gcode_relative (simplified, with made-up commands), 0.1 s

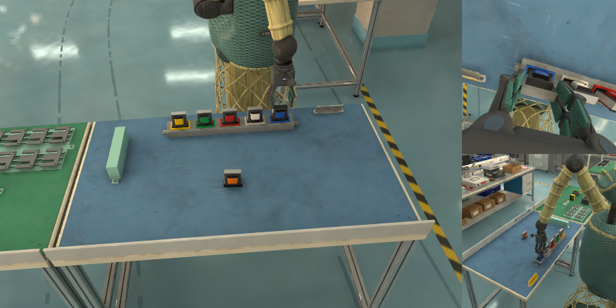R 512 -6 122, 1 0 -100, -9 -100 0, 59. Base. Camera 1687 -350 1027, -71 8 -70, 15 99 -4

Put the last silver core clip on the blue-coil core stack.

G91 G1 X0.9 Y0.0 Z-6.7 A0.0 B0.0 C0.0 S49.5
